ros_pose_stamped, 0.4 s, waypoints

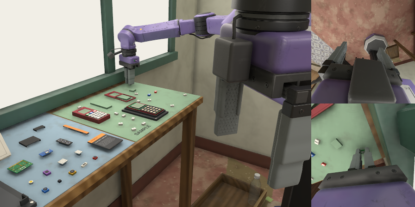R 375 -682 22, 0 0 -100, 40 -92 0, 13. L 462 362 275, 0 0 -100, 0 -100 0, 94. Base. Camera 640 590 432, -27 -89 -37, -96 29 1
right_pose: {position: {x: 0.3745, y: -0.6821, z: 0.0223}, orientation: {x: -0.979, y: -0.205, z: 0.002, w: 0.000}}
right_gripper: {position: 0.0133}
left_pose: {position: {x: 0.4624, y: 0.3616, z: 0.2754}, orientation: {x: -1.000, y: 0.000, z: 0.000, w: 0.000}}
left_gripper: {position: 0.0940}
base: {forward: 0.0000, left: 0.0000, turn_left: 0.000}

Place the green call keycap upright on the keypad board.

right_pose: {position: {x: 0.3777, y: -0.6335, z: 0.0535}, orientation: {x: -0.993, y: -0.114, z: 0.001, w: 0.000}}
right_gripper: {position: 0.0102}
left_pose: {position: {x: 0.4623, y: 0.3620, z: 0.2753}, orientation: {x: -1.000, y: 0.000, z: 0.000, w: 0.000}}
